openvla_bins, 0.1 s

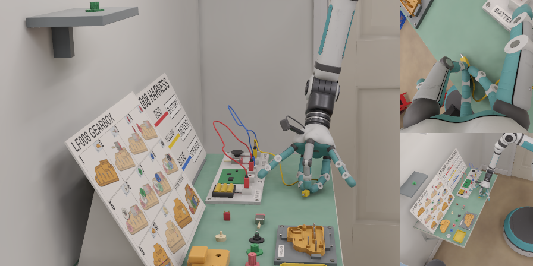R 249 123 1534, -20 90 -38, 30 42 85, 6, tips 0 -10 143, 105 -34 136, 8 8 144, -7 8 144, -102 -33 139. Camera 521, -4 -97 -24

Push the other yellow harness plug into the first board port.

127 129 125 128 118 125 5 128 128 128 127 128 129 128 128 128 128 128 128 128 128 128
